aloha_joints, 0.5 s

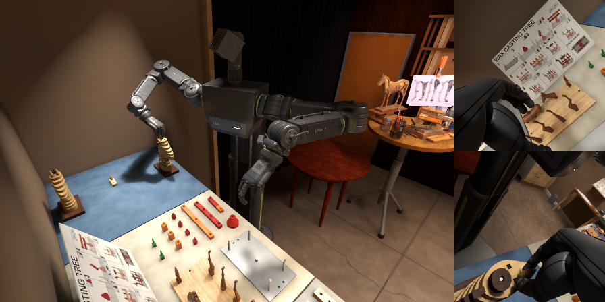R joints 53 117 -73 130 134 -71 -101, 217 -359 232, -3 4 -100, -18 98 4, 2, tips 12 29 104, 13 50 105, 6 38 53, -8 36 47, -18 35 43. L joints 124 75 -118 113 90 -56 17, 503 299 324, 0 0 -100, -92 39 0, 53, tips 12 -7 105, 20 -72 105, 5 -72 105, -8 -33 55, -18 -33 50. Torso joints 829. Base. Camera 998 506 789, -74 -44 -51, -50 87 -2
[2.164, 1.301, -2.052, 1.974, 1.570, -0.973, 0.290, 0.66, 0.012, -0.007, 0.105, 0.020, -0.072, 0.105, 0.005, -0.072, 0.105, -0.008, -0.033, 0.055, -0.018, -0.033, 0.050, 0.931, 2.051, -1.276, 2.262, 2.345, -1.240, -1.768, 0.03, 0.012, 0.029, 0.104, 0.013, 0.050, 0.105, 0.006, 0.038, 0.053, -0.008, 0.036, 0.047, -0.018, 0.035, 0.043, 0.829, 0.000, 0.000, 0.000]

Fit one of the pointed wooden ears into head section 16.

[2.164, 1.301, -2.052, 1.974, 1.571, -0.973, 0.289, 0.65, 0.012, -0.006, 0.105, 0.020, -0.072, 0.105, 0.005, -0.072, 0.105, -0.008, -0.034, 0.056, -0.018, -0.033, 0.049, 0.924, 2.041, -1.293, 2.257, 2.333, -1.223, -1.778, 0.00, 0.013, 0.041, 0.100, 0.015, 0.040, 0.101, 0.006, 0.038, 0.053, -0.008, 0.036, 0.047, -0.018, 0.035, 0.043, 0.829, 0.000, 0.000, 0.000]
